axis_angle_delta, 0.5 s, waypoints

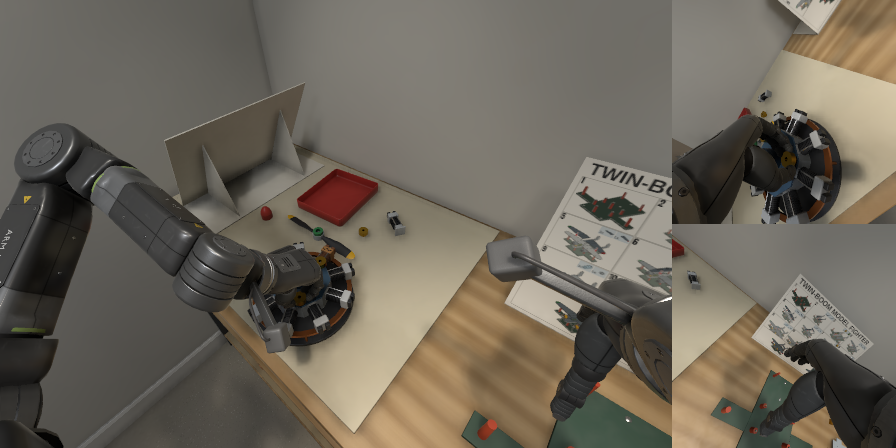R 527 -232 1074, 0 0 -100, 100 0 0, 96, tips 15 -12 123, 21 106 124, 4 106 125, -13 107 122, -28 104 102. L 443 127 937, 3 24 -97, -99 16 0, 17, tips 14 -29 124, 24 -61 125, 7 -62 126, -9 -40 59, -21 -40 54. Base. Camera 282 -156 1398, 51 53 -68, 67 -74 -8

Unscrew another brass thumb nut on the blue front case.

right position: 0.0 -0.1 0.0
left position: 0.0 0.0 0.0; rotation: 0.01 0.02 -1.00 18.9; gripper: 2.6; thumb: 0.1 0.5 0.0; index: 0.0 -0.6 0.0; middle: 0.0 -0.5 0.0; ring: 0.0 0.0 0.1; little: 0.0 0.0 0.1
base: 0.0 0.0 0.0
